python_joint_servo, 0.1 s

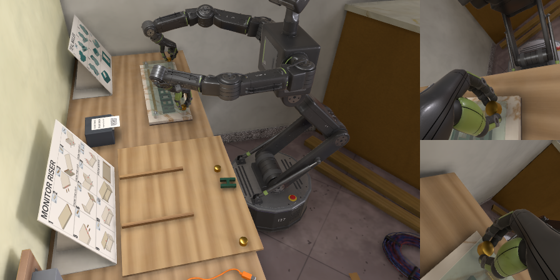R joints 100 31 -123 40 106 -115 161, 519 -413 65, -1 1 -100, -93 -37 0, 19, tips 15 30 124, 24 64 125, 6 64 125, -10 43 56, -22 42 51. L joints 90 9 -91 43 125 -104 -111, 514 59 65, 0 0 -100, 86 51 0, 19, tips 16 -31 124, 23 -65 125, 6 -66 125, -10 -43 56, -22 -42 51. Torso joints 328. Base. Camera 689 1367 984, -17 -74 -65, -98 21 1
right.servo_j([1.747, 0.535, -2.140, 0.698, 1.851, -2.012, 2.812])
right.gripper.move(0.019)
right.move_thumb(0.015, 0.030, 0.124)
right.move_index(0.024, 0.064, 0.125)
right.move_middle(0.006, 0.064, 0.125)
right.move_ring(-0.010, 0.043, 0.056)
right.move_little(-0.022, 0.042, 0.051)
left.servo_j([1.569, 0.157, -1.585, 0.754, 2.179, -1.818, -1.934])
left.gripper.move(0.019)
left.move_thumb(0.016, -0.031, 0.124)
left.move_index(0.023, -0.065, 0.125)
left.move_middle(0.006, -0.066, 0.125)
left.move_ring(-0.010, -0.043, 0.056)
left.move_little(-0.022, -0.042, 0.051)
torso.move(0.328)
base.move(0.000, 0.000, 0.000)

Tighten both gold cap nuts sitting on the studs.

right.servo_j([1.756, 0.540, -2.142, 0.720, 1.837, -2.007, 2.789])
right.gripper.move(0.005)
right.move_thumb(0.015, 0.031, 0.124)
right.move_index(0.024, 0.063, 0.125)
right.move_middle(0.006, 0.063, 0.125)
right.move_little(-0.021, 0.042, 0.051)
left.servo_j([1.570, 0.181, -1.576, 0.793, 2.183, -1.785, -1.885])
left.gripper.move(0.006)
left.move_thumb(0.016, -0.032, 0.124)
left.move_index(0.023, -0.064, 0.125)
left.move_middle(0.006, -0.065, 0.125)
left.move_little(-0.021, -0.042, 0.051)
